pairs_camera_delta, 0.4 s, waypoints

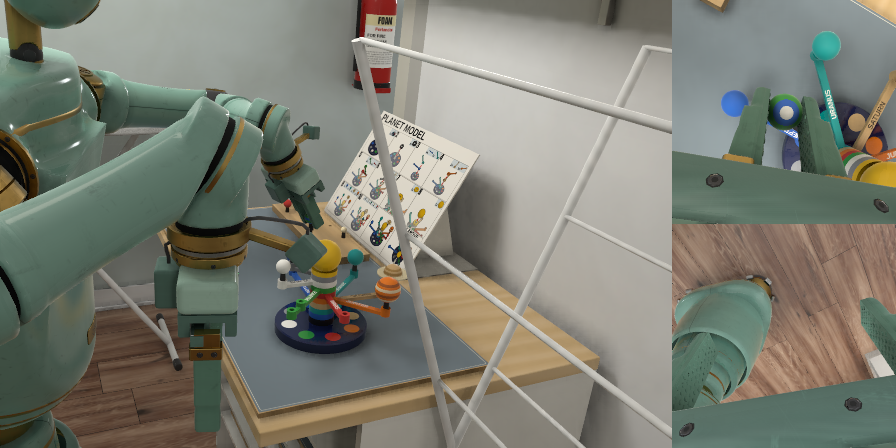R -116 138 607, -7 93 36, 15 37 -92, 110. L -45 -10 1206, 33 72 61, 63 32 -71, 23. Base. Camera 601, 7 -93 -36

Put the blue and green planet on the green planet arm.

R: position x=+0 y=+0 z=+0 rotation rx=+0.1 ry=+0.0 rz=+0.0 | L: position x=-15 y=+14 z=-166 rotation rx=+0.0 ry=-0.2 rz=+0.5 grip=-10 | base forward=+0 left=+0 turn_left=+0.0
